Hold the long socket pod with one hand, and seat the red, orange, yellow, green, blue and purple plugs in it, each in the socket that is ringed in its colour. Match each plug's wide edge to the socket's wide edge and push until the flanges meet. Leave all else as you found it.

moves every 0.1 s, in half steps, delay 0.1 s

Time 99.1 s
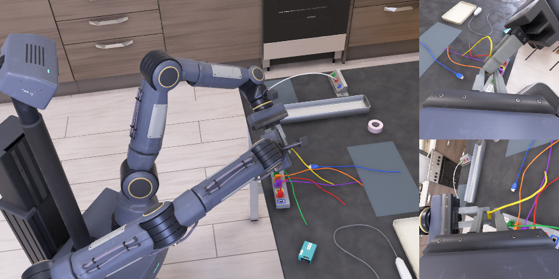C544 R540774514531562572536562431022e457747428 L537777515536563431411502455018e455704523

R498498499500500500478
R496498500
hold
hold
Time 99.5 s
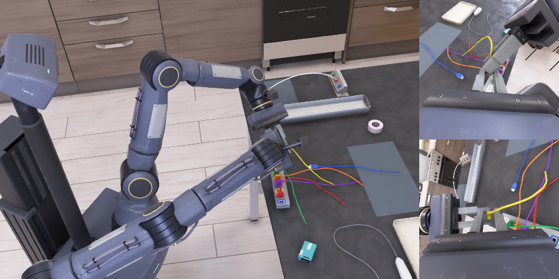C544 R540774514531562572536562431014e457747429 L537777515536563431411502455018e455704523

hold
hold
L498498499500500500511
hold
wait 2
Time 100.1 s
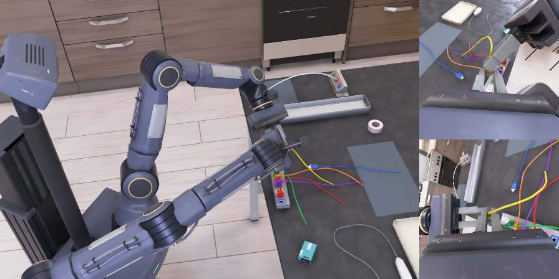C544 R540774514531562572536562431008e457747429 L537777515536563431410502455020e455704523

hold
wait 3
L490488511
R496498498498500499500 L483476523
R496498495492504498500 L480466535504504500500
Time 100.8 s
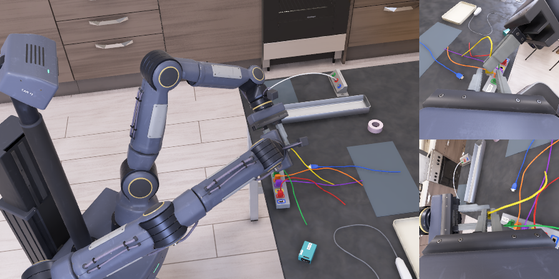C544 R540774514531562572536562431008e456747429 L537776517536563431410502455029e453703523

R492498494487510495500 L478466538508510502500
R486498488479514493500 L481472537512514502500
R480498478472518492500e475452496 L484484530514516503527
R471500469471520491500e468442492 L491496522514518503500
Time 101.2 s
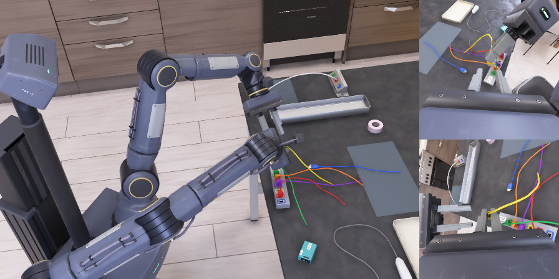C544 R539774513537568564533555423008e454742429 L533770524531567432408503461029e453703523

R468502463472518492500e462438496 L494508515513518505500
R465508459472518492500e458440503 L498522508513518505500
R466514457470520493500e459448510 L501534503514520503500
R468522458470520493500e460462520 L503546495514520503500
